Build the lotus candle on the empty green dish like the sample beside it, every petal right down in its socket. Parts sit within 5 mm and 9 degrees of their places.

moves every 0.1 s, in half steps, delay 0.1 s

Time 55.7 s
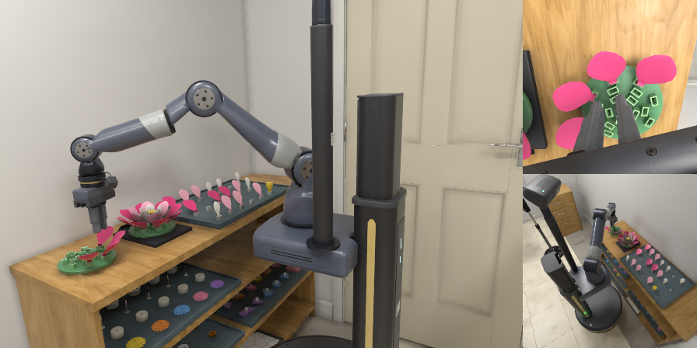C513 R385589494501600500472500404020e464501512

R555484591500566502500
R563492607502578500500
R569496615502584500500
R569498615502584502500
R569498617502584500500
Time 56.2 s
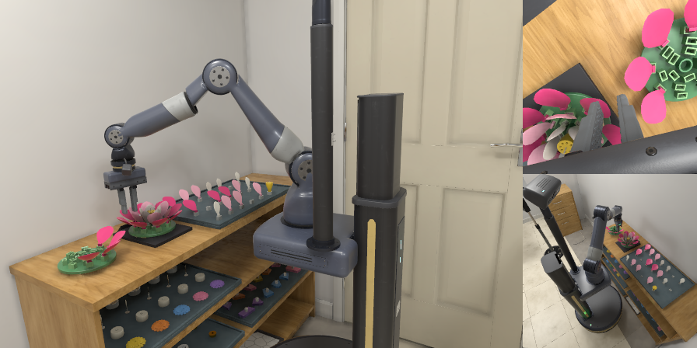C513 R399587517500600500423500436020e474489522

R569498615502584500500
R569498617502584500500
R569498615504582499500
R566500613504582499500
R567500615502584498500
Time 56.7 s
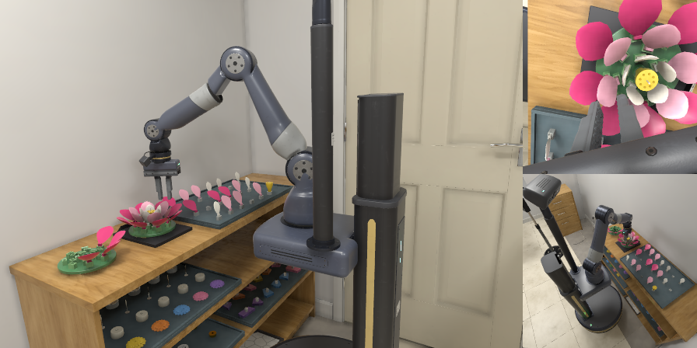C513 R418587549500600502401500511020e487481534

R569498615502584498500
R568498613504582497500
R568498613504582497500
R567498615502584498500
R566500613502584498500
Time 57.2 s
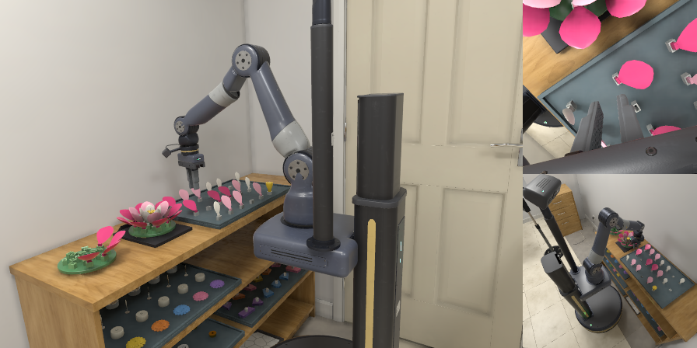C513 R437587580503600502438500579020e495479546

R566500613502582498500
R566502613502582498500
R566506613502584498500
R560514600500578498500
R552518587500570498500
